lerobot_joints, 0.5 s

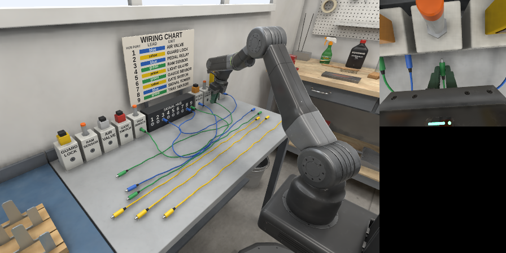R joints 22 57 51 6 59 -24, 709 -303 48, 26 0 -97, 0 -100 0, 11. Torso joints 420. Base. Camera 16 627 556, 59 -63 -51, -72 -69 1
{"j1.pos": 21.5, "j2.pos": 56.8, "j3.pos": 50.5, "j4.pos": 6.4, "j5.pos": 58.7, "j6.pos": -24.2, "grip.pos": 10, "t1.pos": 420.3, "forward.pos": 0.0, "left.pos": 0.0, "turn_left.pos": 0.0}

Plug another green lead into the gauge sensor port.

{"j1.pos": 21.2, "j2.pos": 58.5, "j3.pos": 47.3, "j4.pos": 6.1, "j5.pos": 60.3, "j6.pos": -23.4, "grip.pos": 0, "t1.pos": 420.3, "forward.pos": 0.1, "left.pos": 0.0, "turn_left.pos": 0.0}
